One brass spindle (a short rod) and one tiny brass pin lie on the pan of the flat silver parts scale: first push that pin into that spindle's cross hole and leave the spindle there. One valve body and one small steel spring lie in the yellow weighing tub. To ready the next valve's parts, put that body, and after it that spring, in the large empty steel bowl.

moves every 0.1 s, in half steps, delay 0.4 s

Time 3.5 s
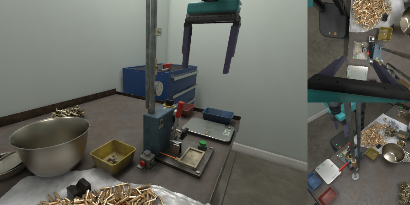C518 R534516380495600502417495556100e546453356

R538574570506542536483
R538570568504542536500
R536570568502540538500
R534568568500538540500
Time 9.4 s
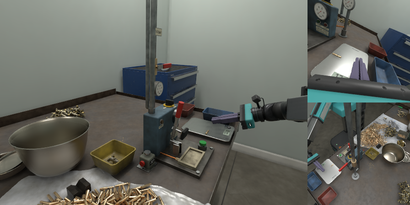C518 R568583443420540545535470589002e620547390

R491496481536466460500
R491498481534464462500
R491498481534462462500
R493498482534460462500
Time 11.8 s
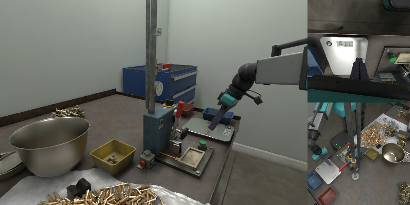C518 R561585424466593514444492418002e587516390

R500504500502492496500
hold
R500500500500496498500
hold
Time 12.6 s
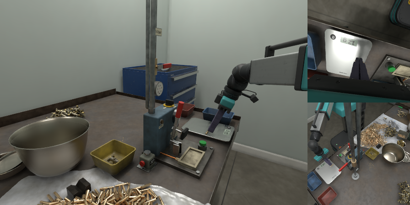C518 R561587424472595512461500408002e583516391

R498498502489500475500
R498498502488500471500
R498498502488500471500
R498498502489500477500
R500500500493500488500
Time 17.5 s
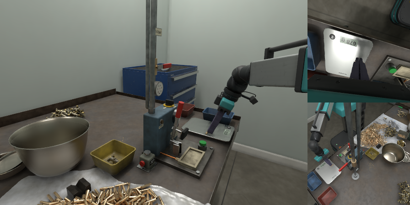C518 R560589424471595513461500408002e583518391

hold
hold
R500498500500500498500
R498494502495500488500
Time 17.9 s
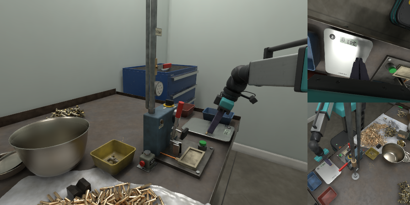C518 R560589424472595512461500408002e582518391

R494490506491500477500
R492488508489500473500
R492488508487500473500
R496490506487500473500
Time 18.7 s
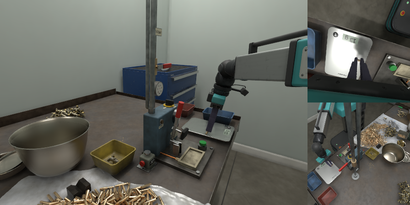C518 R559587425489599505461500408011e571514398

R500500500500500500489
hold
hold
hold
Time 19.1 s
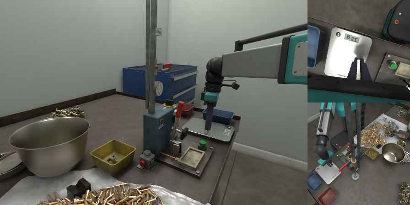C518 R558586426500600500461500408011e563512402

hold
R500504500
R500508500
R500510500
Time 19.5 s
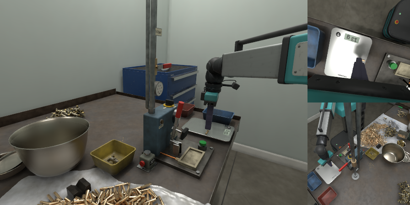C518 R558586426500600500461500408000e563512402

R500508500
R500508500
R500512500
R500516500
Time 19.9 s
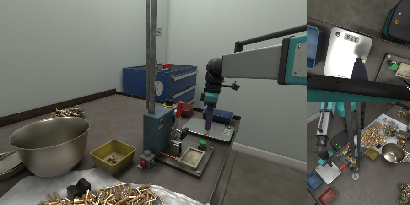C518 R558587426500600500461500408000e563513402

R500520500
R500524500
R500526500
R500528500
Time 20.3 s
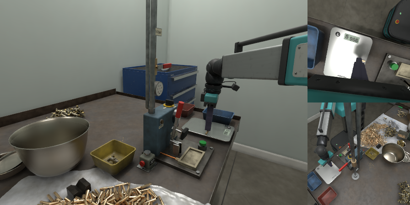C518 R558587426500600501461501408000e563514402

R500528500
hold
hold
hold
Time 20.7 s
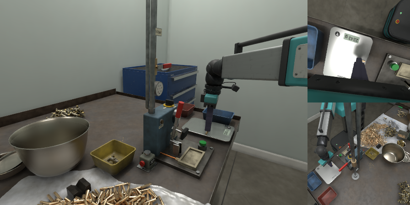C518 R558588426500600501461501408000e563514402

R502514498
R504500498498500500514
R502482498
R502466500500500500528
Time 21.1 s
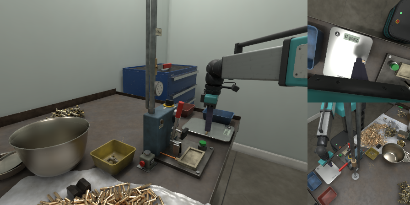C518 R558588426500600501461501408000e563515402

R500456500
R500458500
R500466500
R500476500
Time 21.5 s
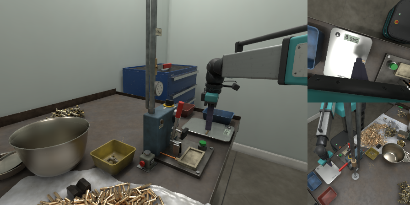C518 R558586426500600500461500408000e563513402

R500488500
hold
hold
hold
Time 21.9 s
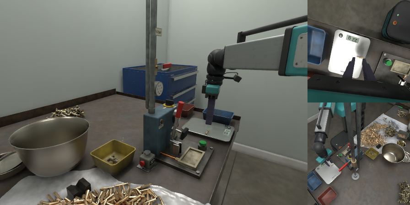C518 R558577426500600500461500408028e563506402

R497484486500506500500
R490464469500512500500
R479446445500516500500
R470442424500518500500
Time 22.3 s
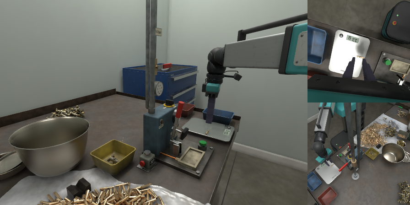C518 R558577426500600500461500408028e563504402

R457450406500514500500
R444460391500508500500
R438468387
R436474386
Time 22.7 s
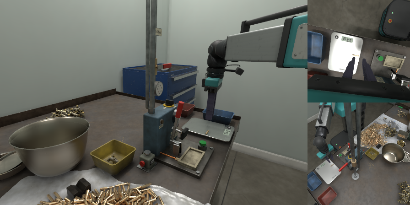C518 R555568418500600500453500412028e562499396

R432480386
R428482388
R419486396
R411490401
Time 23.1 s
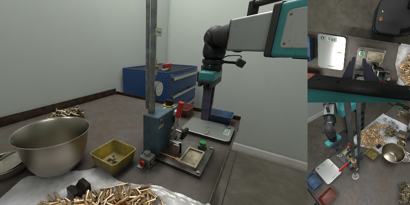C518 R544560396500600501448501414028e553491374

R403496409
R394500416
R385506434
R376510455
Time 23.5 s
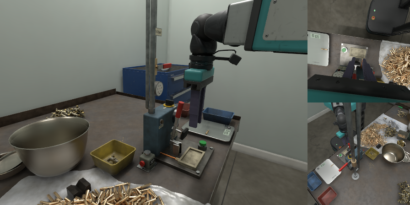C518 R528557373500600501448501414028e542488352

R372518493
R373526523
R381538546
R391548554
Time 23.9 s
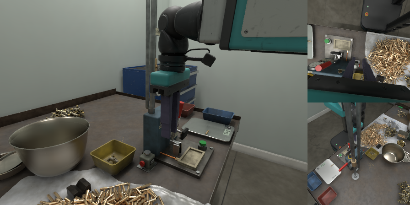C518 R505557357501600501448501414028e524487338

R413558549
R436560539
R461554526
R475542517
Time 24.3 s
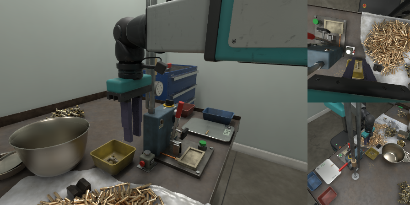C518 R480563361501600501448501414028e500492342

R485532509
R492524506
hold
hold
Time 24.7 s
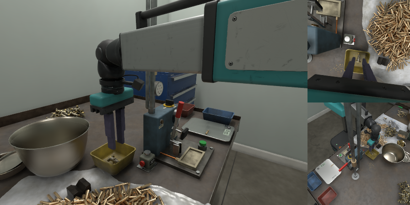C518 R468575368501600500448501414028e486502351

hold
R500500500
hold
R500508500500500500503
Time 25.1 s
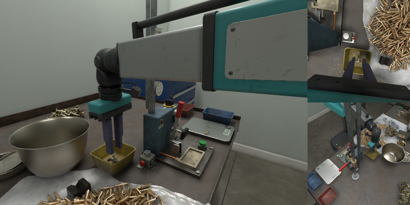C518 R466579369500600500448500414028e484507352

R500522502
R498536502
R498544502500500500495
R498542502
R500532502
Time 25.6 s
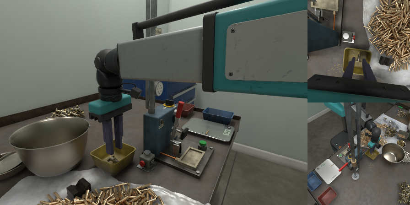C518 R466580369500600501448500414028e484507352

R500522500500500500505
R500516500
R500510500
hold
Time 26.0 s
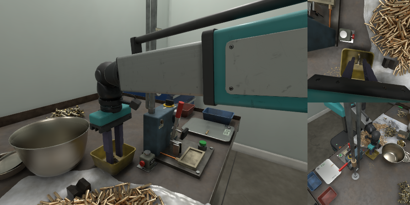C518 R466589370500600500448500414026e484514353

hold
R500500500500500500474
hold
R500500500
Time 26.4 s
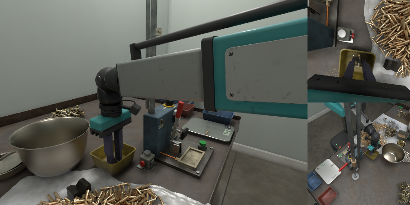C518 R466592370500600500448500414026e483517353

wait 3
R500480500
R498456500
R496426500
R494408502
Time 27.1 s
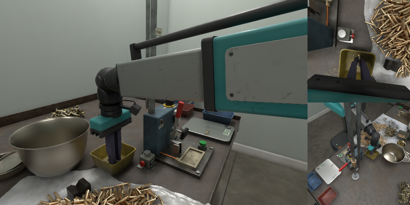C518 R466592370500600500448501414012e483517353

R490388501
R482380501
R458386504
R430404506
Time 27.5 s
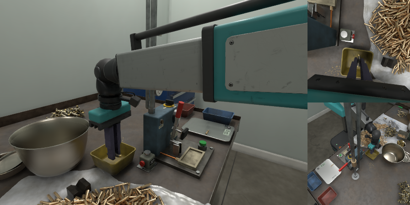C518 R465583370500600501448501414012e483510353

R399436509
R381470512
R375502511
R379528512
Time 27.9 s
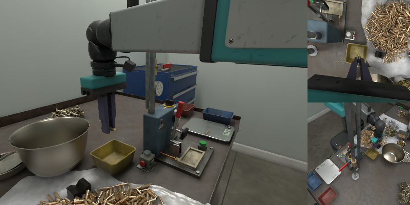C518 R461560370500600501448501414012e479490353

R399562509
R424592506
R452614503
R472620502
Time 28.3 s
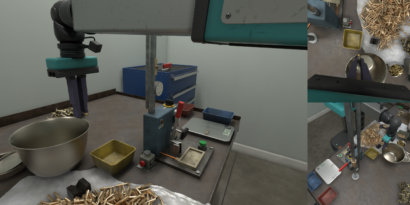C518 R438552372501600500448501414012e456483357

R484602501
R490576501
R494552502
R496538502
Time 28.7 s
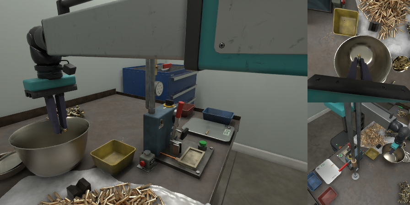C518 R420569374501600500448501414012e440498359

R496524502
R496516500
R498508500
hold
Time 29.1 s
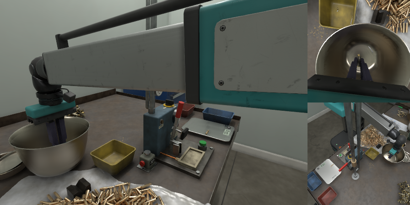C518 R418587374501600500448501414012e438514360

hold
hold
hold
R502502500
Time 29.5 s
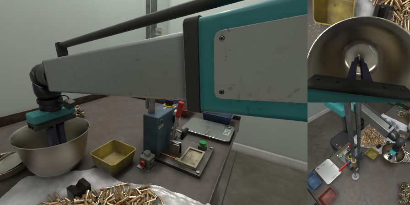C518 R417591374500600500448501414012e437517360

R502504500
R500506500
R500506500
R500506500
R500500500
hold
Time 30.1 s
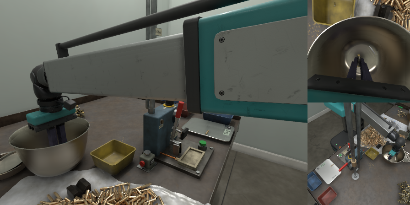C518 R417591374500600500448500414012e437518360

hold
hold
hold
hold
R500500500500500500515
R500500500500500500514
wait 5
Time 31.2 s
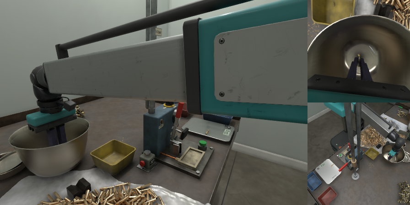C518 R417592374500600500448501414012e437518360

hold
R502478500
R504454500
R504426500
R504408500
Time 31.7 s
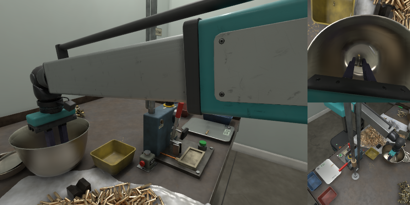C518 R417592374500600500448501414026e437518360

R506390500
R516382499500500500503
R540386498
R568400498500500500495
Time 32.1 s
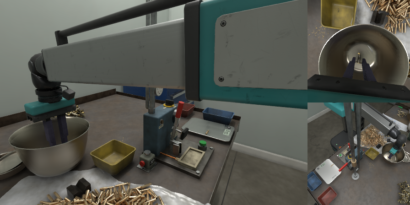C518 R418581374500600501448501414026e438511359

R598432499
R618464502498500500489
R626490503
R626508501
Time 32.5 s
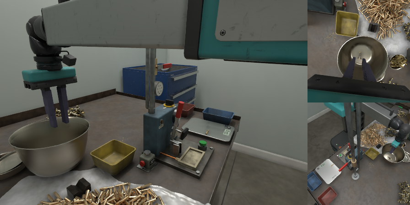C518 R423557374500600501448501414029e442490359

R616536500500500498500
R600566499
R572594502
R548610503500500498503
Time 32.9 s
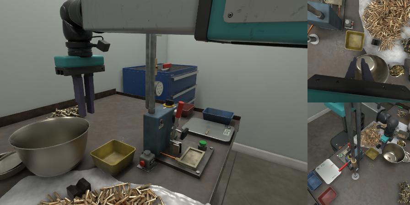C518 R448550374499600500448500414018e464482358

R528604502
R518588501
R512566501500500500496
R508548500
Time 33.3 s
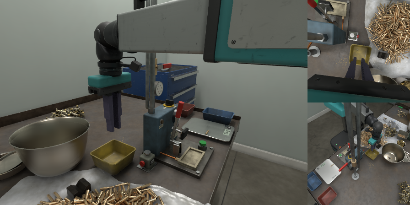C518 R467569374500600500448500414018e485498357

R506532500
R504524500
R502512500500500500505
hold
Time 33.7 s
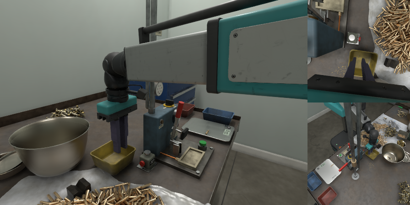C518 R470584374500600500448500414021e488511357

hold
hold
hold
hold
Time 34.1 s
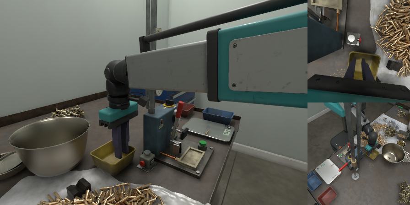C518 R471587374500600500448500414019e488513357

R500502500
R500506500500500500503
R500510500
R500512500
R502512500
R502512500500500500503
R500510498500500500496
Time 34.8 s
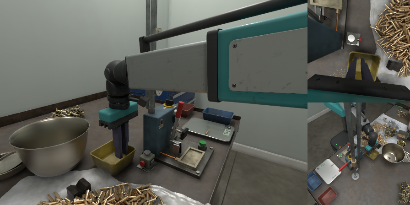C518 R471587374500600500448500414016e488514357

R500510498
R500510500
R500510500
R500508500
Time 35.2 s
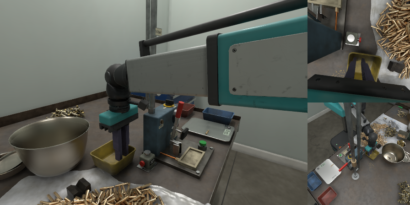C518 R471590374500600500448500414019e488516357

R500506500
R500506502
hold
R502504500
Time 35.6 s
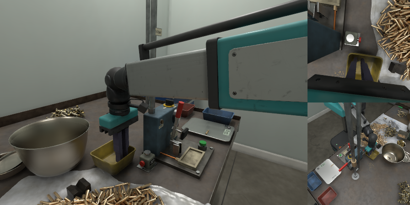C518 R471592374500600500448500414015e488518356

R502504500
R500506500
R500500500
hold
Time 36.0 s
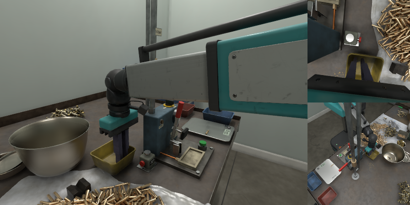C518 R471593374500600500448500414015e488519357

hold
hold
hold
hold
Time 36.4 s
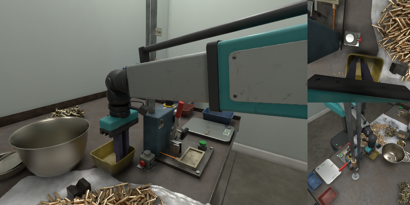C518 R471594374500600500448500414015e488519357

hold
R500498500500500500485
hold
hold
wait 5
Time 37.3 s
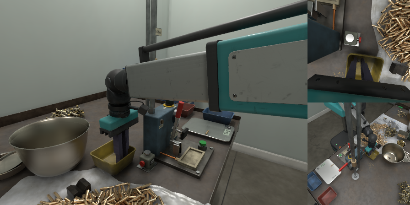C518 R471593374500600500448500414013e488519356

R500478500
R498454500
R496426500
R494408500
R492388500
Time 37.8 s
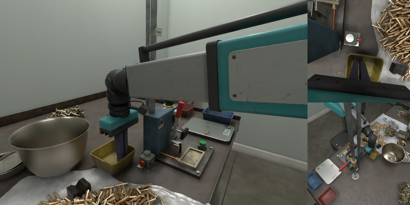C518 R471593374500600500448500414004e488519356

R486378499
R464382498
R438398495
R407428487
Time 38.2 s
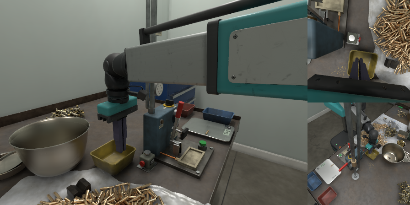C518 R470580374500600500448500414004e488507356

R383460484
R371484481
R371500483
R375520485
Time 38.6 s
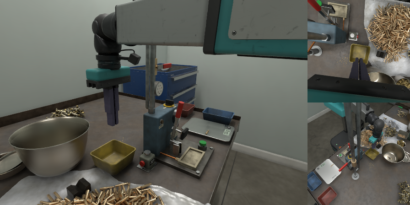C518 R463556373500600500448500414004e481486356

R385542486
R407572487
R432598490
R458616496
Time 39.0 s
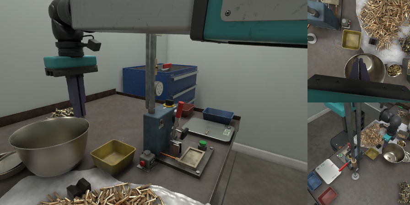C518 R437550370501600500448501414004e457482354

R476620497
R488602495
R492576498
R494552500
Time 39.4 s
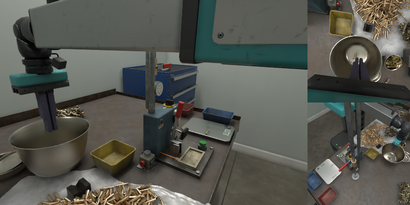C518 R416567367501600500448500414004e436499353

R496538500
R496526500
R498518500
hold
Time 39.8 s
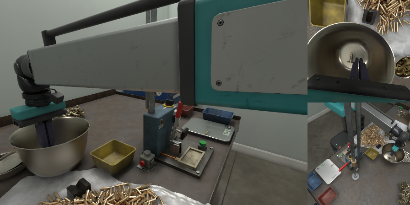C518 R413586366500600500448500414004e434513353

R500502502
hold
hold
R500500500
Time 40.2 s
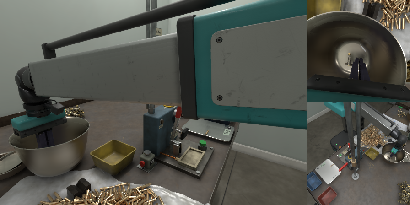C518 R413592366500600500448500414004e433518353

R500502500
R500504500
R500506500
R500506500
R500506500
R500500500
